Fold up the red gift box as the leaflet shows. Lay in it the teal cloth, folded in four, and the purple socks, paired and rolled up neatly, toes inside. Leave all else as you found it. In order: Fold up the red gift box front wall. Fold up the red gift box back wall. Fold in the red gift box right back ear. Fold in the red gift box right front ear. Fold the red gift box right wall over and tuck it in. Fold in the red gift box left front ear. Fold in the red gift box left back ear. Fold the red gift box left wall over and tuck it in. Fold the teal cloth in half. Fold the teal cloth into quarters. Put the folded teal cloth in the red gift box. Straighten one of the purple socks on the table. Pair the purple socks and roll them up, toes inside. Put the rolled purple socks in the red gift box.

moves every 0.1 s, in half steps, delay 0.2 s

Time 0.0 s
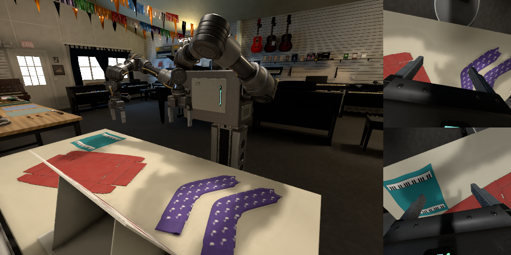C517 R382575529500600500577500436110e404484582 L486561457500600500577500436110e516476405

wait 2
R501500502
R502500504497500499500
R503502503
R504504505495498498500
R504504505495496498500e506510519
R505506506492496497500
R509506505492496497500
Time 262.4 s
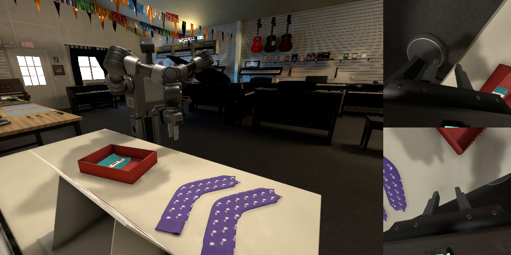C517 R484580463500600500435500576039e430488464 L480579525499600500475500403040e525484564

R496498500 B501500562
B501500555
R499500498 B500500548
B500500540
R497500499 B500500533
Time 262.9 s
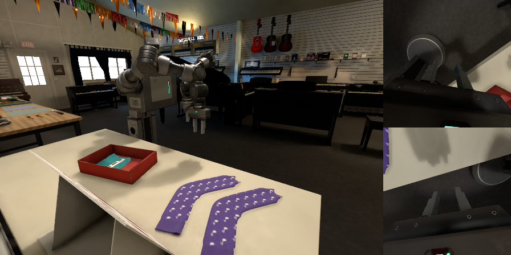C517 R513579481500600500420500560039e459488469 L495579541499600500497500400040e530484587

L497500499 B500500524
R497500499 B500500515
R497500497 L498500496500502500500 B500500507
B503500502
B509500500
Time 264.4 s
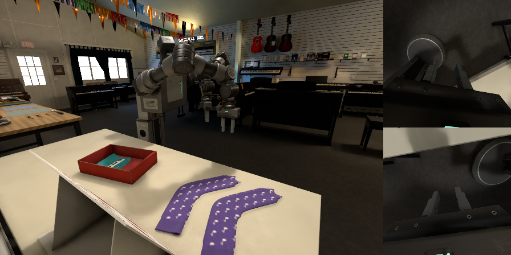C517 R553579476500600500415500552039e501488457 L529579533499600500506500400040e563484580

B573500500
B575500500
B577500501
B578500501
B576500501
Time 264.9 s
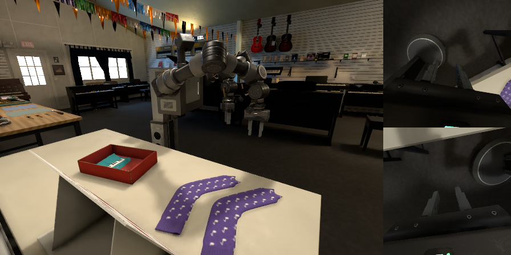C517 R586579460500600500415500552039e534488440 L562579517499600500506500400040e596484563

B575500500
B575500500
B573500500
B571500501
B566500501
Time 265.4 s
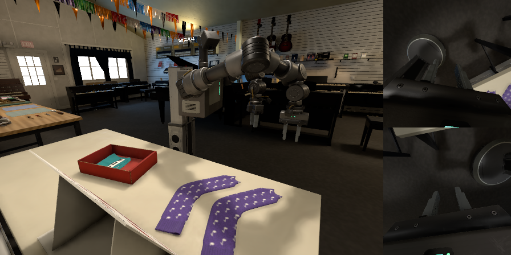C517 R620579443500600500414500552039e569488423 L597579500499600500506500400040e631484546

B561500501
B556500500
B552500500
B546500500
B539500500
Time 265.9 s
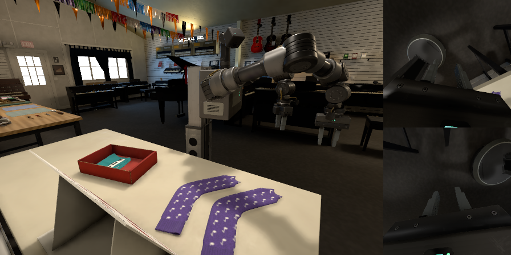C517 R650580429500600500414500552039e597488409 L626579486499600500506500400040e658484533

B532500500
B525500500
B518500500
B510500500
B504500499
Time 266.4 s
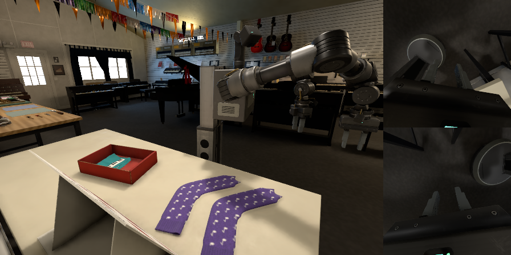C517 R666580421500600500414500552039e611488403 L642579478499600500506500400040e672484526

B501500494
B502500486
B503500477
R500502496 B503500469
B504500462
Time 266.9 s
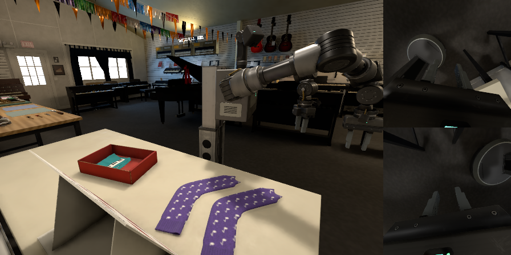C517 R665579418500600499416500554039e608488400 L642579476499600500504500400040e674484522

B506500455
R496498502 B507500448
L499500498 B507499442
R499500498 B508499435
L497500499 B509499429
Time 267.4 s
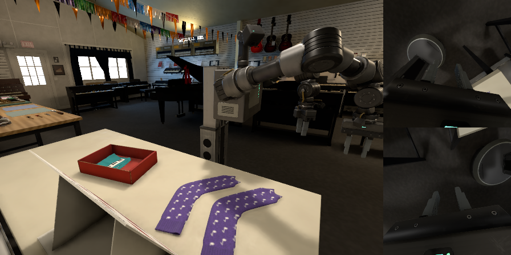C517 R649580401500600500425500566039e589488392 L636579462499600500489500401040e673484502

B510499425
R497500499 B510499422
B510499418
B511499415
B511499414
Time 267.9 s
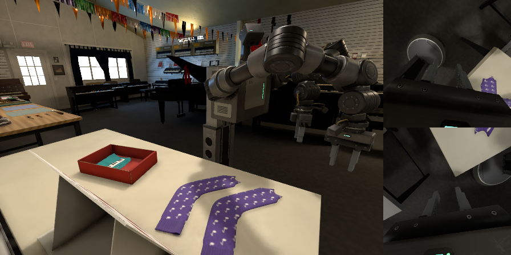C517 R616580380500600500445500583039e554488387 L619579442499600500463500407040e665484469

B511499411
B511499410
L498498501 B512499411
B511499413
B511499414
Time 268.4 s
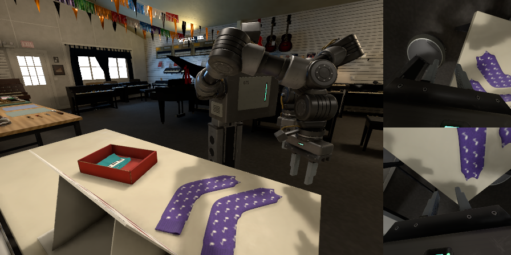C517 R571580367500600500473500596039e515488393 L594579425499600500436500423040e646484437

B510499417
B510499420
B510499424
L501500502 B509499430
B508499435
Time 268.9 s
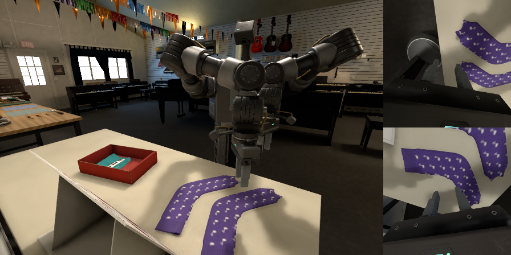C517 R528580368500600500502500600039e482488409 L566579417500600501417500445040e620484413

B507499442
R503498501 B507499448
B506499455
L502500499 B505499463
R503500501 B503499470
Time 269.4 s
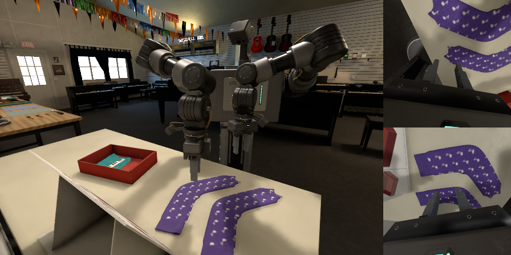C517 R497579377500600500524500597039e462488425 L545579417500600501407500464040e598484401

B502499477
R504498500 B502499485
R504498498 L503498501
Re506492499
hold
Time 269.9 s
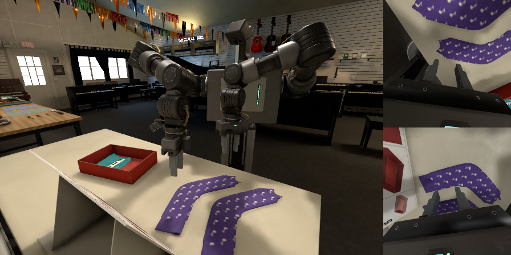C517 R486579382500600500532500595039e457488432 L537579418500600501404500472040e590484398

hold
hold
hold
hold
hold
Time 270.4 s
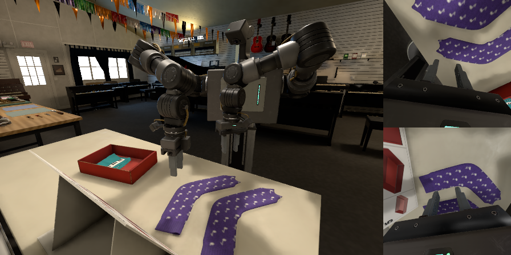C517 R486579382500600500532500595039e457487431 L537579417500600501404500472040e591484398

hold
R499508487 L503512501 B500500500
R497520473 L504528498
R495538454 L505548498500498500500
R494550443500498500500 L507560497
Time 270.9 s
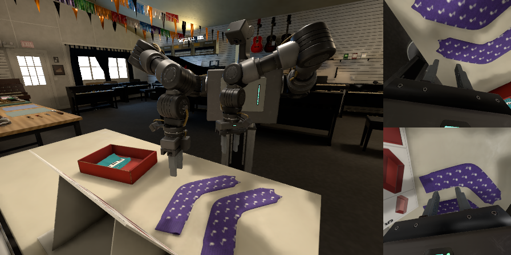C517 R486580380500600500532500595039e459489430 L537581418500600500404500472040e590486398

R493558442 L507566497
R493562446 L507566497
R492566453e531568471 L504566500498498501500
R491570460 L503566501
R492572468 L500562500
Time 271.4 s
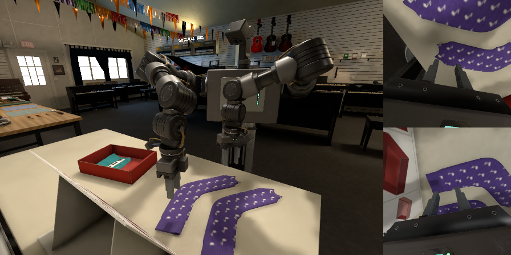C517 R484594367500600501531499595039e468502421 L539596417500600501404500471040e588498394

R494564476e521562484 L500554500
R496550486e516550491 L503542501
R497536493e508538494 L501530502
R498518496e503520497 L500516500
Re499508498
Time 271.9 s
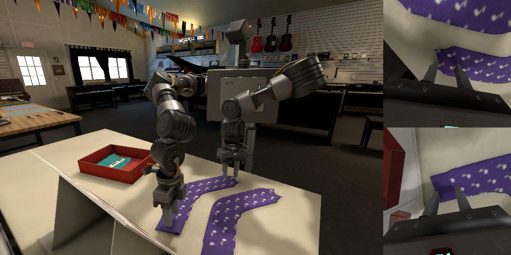C517 R483609360500600500531500595039e474517417 L539610417500600500404500471040e586508393

hold
R500500500
hold
hold
hold
R500502500 L500502500
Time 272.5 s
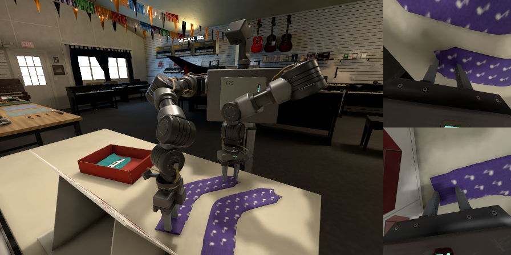C517 R482611360500600500531500595039e474518417 L539611417499600500404499471040e586509393

R500506500 L500504500
R500508500 L500506500
R500508500 L500504500
R501506502 L500504500
R501506502 L500504500
R500506500 L500506500
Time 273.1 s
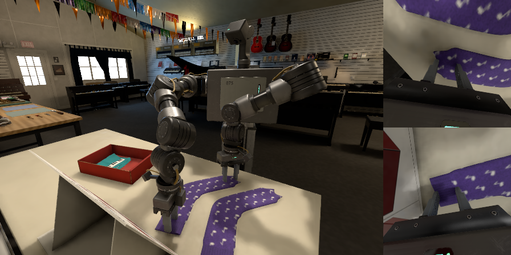C517 R482613360500600500531500595039e474519417 L539612417499600500404499471040e585510393

R500506500500498500496 L500506500499500498494
hold
L500506500
R500508500
R500508500502500499495 L502504499502500499496
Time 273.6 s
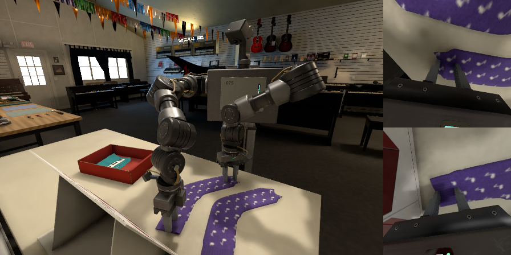C517 R483613360500600500530501595035e474519417 L539613417500600499404500470034e585510394

hold
R498506501
R498506501500500500500
L502506499
hold
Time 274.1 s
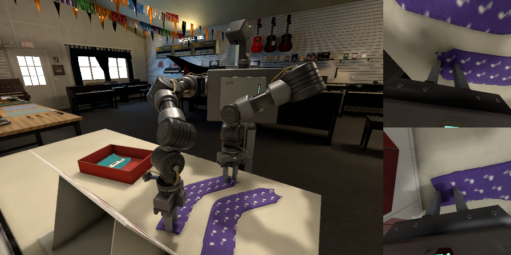C517 R483613360500600500530500595030e474519417 L539613417500600500404500471030e585510393

hold
R500508500 L502504499
hold
hold
L500506500
R498506501
hold
hold
R500508500 L502504499
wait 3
R498506501 L500506500
hold
hold
R500508500 L502506499500500500500
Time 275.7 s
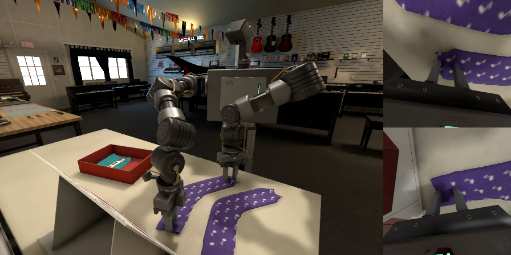C517 R483613360500600500530500595030e474519417 L539613417500600500404500470030e585510394

hold
hold
hold
hold
hold
hold
R498506501
hold
R498508501
L500504500
hold
hold
L502506499
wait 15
R500506500500500500494 L500504500501500497494
hold
R498508501 L500506500
